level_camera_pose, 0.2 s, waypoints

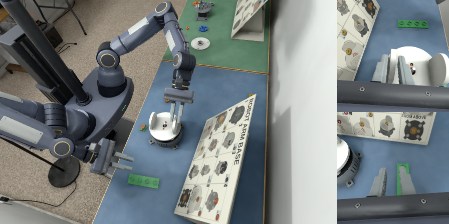R -202 676 227, 78 62 -8, -11 0 -99, 22. L -34 672 400, -21 64 -74, -96 0 27, 18. Base. Camera 813, -8 84 54, 100 9 0
R449669307578562492489500401022 L492668350479564426404500527018 B500500500

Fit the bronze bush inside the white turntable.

R449669307578562492490500400022 L489665364491564424401500511037 B500501500
